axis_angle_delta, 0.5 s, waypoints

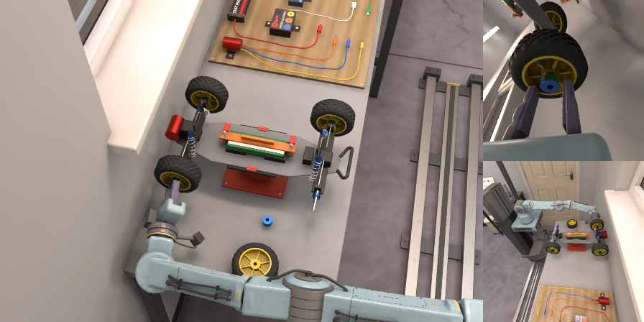R 817 -183 113, 15 -99 1, 45 6 -89, 34. Base. Camera 473 459 1301, 14 -54 -83, -97 -23 -2

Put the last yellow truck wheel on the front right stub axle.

position: 0.0 1.7 0.0; rotation: 0.16 0.42 -0.89 0.1
base: 0.0 0.0 0.0
